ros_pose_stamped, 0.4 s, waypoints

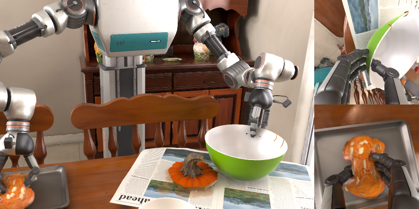R 592 -546 790, 43 -19 -88, -21 -97 11, 36, tips 0 -29 144, 23 21 146, 0 25 147, -23 24 146. L 663 199 852, 28 -36 -89, 55 -70 45, 0, tips 0 10 144, 23 -3 145, 0 -7 147, -23 -4 145. Camera 1443 -507 1306, -86 39 -34, 41 91 1
right_pose: {position: {x: 0.5915, y: -0.5459, z: 0.7897}, orientation: {x: 0.966, y: -0.089, z: 0.232, w: 0.077}}
right_gripper: {position: 0.0361}
right_thumb: {thumb_x: 0.0000, thumb_y: -0.0285, thumb_z: 0.1437}
right_index: {index_x: 0.0230, index_y: 0.0206, index_z: 0.1460}
right_middle: {middle_x: 0.0000, middle_y: 0.0253, middle_z: 0.1467}
right_ring: {ring_x: -0.0230, ring_y: 0.0239, ring_z: 0.1463}
left_pose: {position: {x: 0.6633, y: 0.1987, z: 0.8524}, orientation: {x: 0.919, y: 0.317, z: 0.078, w: 0.221}}
left_gripper: {position: 0.0000}
left_thumb: {thumb_x: 0.0000, thumb_y: 0.0099, thumb_z: 0.1443}
left_index: {index_x: 0.0230, index_y: -0.0028, index_z: 0.1452}
left_middle: {middle_x: 0.0000, middle_y: -0.0067, middle_z: 0.1466}
left_ring: {ring_x: -0.0230, ring_y: -0.0038, ring_z: 0.1454}

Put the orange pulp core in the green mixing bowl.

right_pose: {position: {x: 0.5903, y: -0.5374, z: 0.8197}, orientation: {x: 0.966, y: -0.090, z: 0.232, w: 0.074}}
right_gripper: {position: 0.0209}
right_thumb: {thumb_x: 0.0000, thumb_y: -0.0206, thumb_z: 0.1418}
right_index: {index_x: 0.0230, index_y: 0.0153, index_z: 0.1450}
right_middle: {middle_x: 0.0000, middle_y: 0.0160, middle_z: 0.1447}
right_ring: {ring_x: -0.0230, ring_y: 0.0161, ring_z: 0.1444}
left_pose: {position: {x: 0.6636, y: 0.1986, z: 0.8524}, orientation: {x: 0.919, y: 0.317, z: 0.078, w: 0.221}}
left_gripper: {position: 0.0006}
left_thumb: {thumb_x: 0.0000, thumb_y: -0.0001, thumb_z: 0.1400}
left_index: {index_x: 0.0230, index_y: -0.0002, index_z: 0.1442}
left_middle: {middle_x: 0.0000, middle_y: 0.0021, middle_z: 0.1427}
left_ring: {ring_x: -0.0230, ring_y: -0.0004, ring_z: 0.1439}
